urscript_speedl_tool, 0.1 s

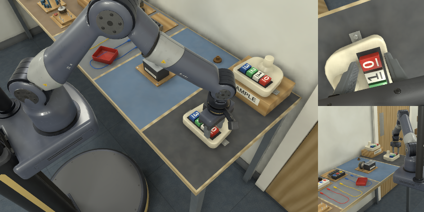R 140 731 467, 0 100 0, -77 0 -64, 50. Base. Camera 790, -5 78 62, 100 6 0

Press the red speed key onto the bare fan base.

speedl(in_tool([-0.026, 0.032, -0.159, 0.00, 0.00, 0.00]), a=5)
rq_move(138)
set_base([0.000, 0.000, 0.00])
